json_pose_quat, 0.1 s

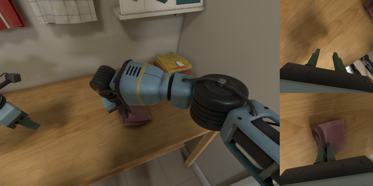R 546 56 59, 16 -26 -95, 40 -86 30, 7. L 431 363 145, 21 -7 -97, -47 -88 -4, 43. Base. Head 0 45. Camera 192 0 521, 71 0 -71, 0 -100 0
{"right": {"position": [0.546, 0.056, 0.059], "rotation": [0.148, 0.964, 0.216, 0.047], "gripper": 0.007}, "left": {"position": [0.431, 0.363, 0.145], "rotation": [0.007, 0.963, -0.244, 0.113], "gripper": 0.043}, "base": [0.000, 0.000, 0.000], "head": [-0.001, 0.784]}

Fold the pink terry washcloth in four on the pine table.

{"right": {"position": [0.546, 0.056, 0.061], "rotation": [0.149, 0.964, 0.217, 0.047], "gripper": 0.005}}
